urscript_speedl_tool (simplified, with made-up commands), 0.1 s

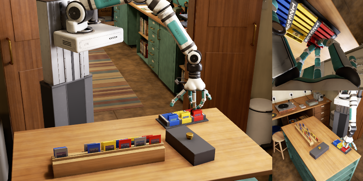R 299 787 1725, 6 99 -13, 99 -4 9, 152, tips 0 -119 127, 13 -5 147, 69 95 129, -9 13 147, -15 -5 147. Base. Camera 858, 0 38 93, 100 0 0

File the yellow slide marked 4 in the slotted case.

speedl(in_tool([-0.004, -0.006, -0.037, 0.00, 0.00, 0.00]), a=5)
rq_move(10)
set_thumb([0.000, 0.000, 0.000])
set_index([0.000, 0.000, 0.000])
set_middle([0.000, 0.000, 0.000])
set_ring([0.000, 0.000, 0.000])
set_little([0.000, 0.000, 0.000])
set_base([0.000, 0.000, 0.00])
